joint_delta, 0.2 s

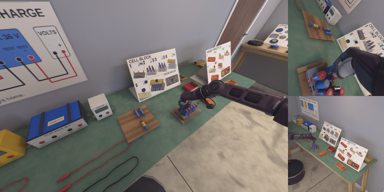R joints 97 49 -113 86 128 -43 -58, 541 -152 82, 8 3 -100, 26 96 5, 6, tips 12 26 104, 13 52 106, 6 38 53, -8 35 47, -18 35 43. Torso joints 653. Base. Camera 132 12 527, 70 12 -70, 17 -99 0

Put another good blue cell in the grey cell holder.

R493498502496500502496494t501510497i501490497m500500501r500500500l500500501 B500500500
